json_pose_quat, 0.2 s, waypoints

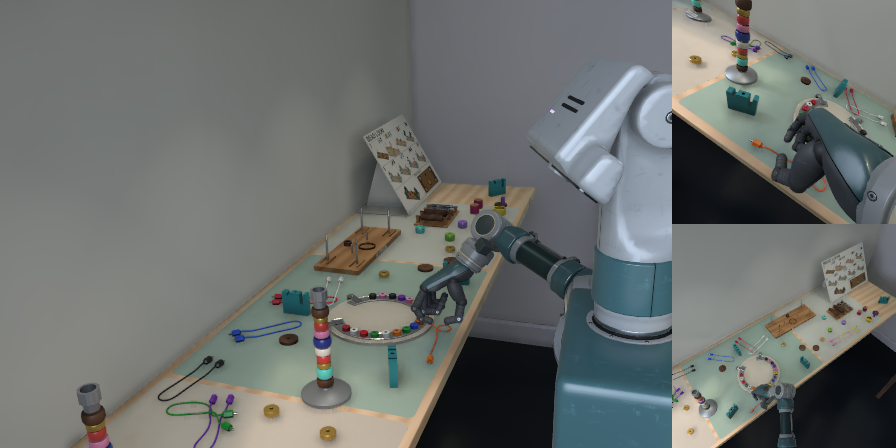R 376 -590 57, -4 30 -95, 99 16 1, 10, tips 17 29 106, 17 65 108, 6 43 74, -10 40 66, -21 39 60. Base. Camera 84 620 699, 36 -88 -32, -93 -36 -6
{"arm": {"position": [0.376, -0.590, 0.057], "rotation": [0.115, -0.639, -0.753, -0.104], "gripper": 0.010, "thumb": [0.017, 0.029, 0.106], "index": [0.017, 0.065, 0.108], "middle": [0.006, 0.043, 0.074], "ring": [-0.010, 0.040, 0.066], "little": [-0.021, 0.039, 0.060]}, "base": [0.000, 0.000, 0.000]}

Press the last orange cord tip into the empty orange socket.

{"arm": {"position": [0.381, -0.578, 0.051], "rotation": [0.118, -0.622, -0.768, -0.101], "thumb": [0.017, 0.028, 0.106], "index": [0.017, 0.064, 0.108], "middle": [0.006, 0.044, 0.074], "little": [-0.021, 0.040, 0.059]}}
